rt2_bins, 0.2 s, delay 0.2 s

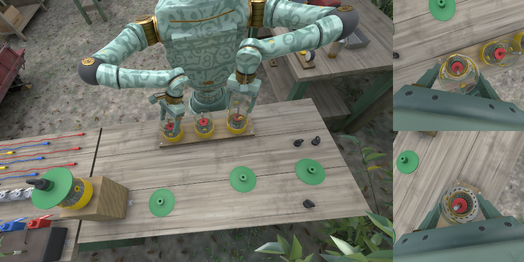R 433 -201 941, 28 -37 -88, -80 -60 0, 82. L 433 100 995, 22 -13 -97, -51 -86 0, 83. Base. Camera 870 -33 1581, -51 -7 -86, 8 99 -12

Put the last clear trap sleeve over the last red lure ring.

0 128 128 128 128 128 128 69 128 128 123 128 128 128 70 128 128 128
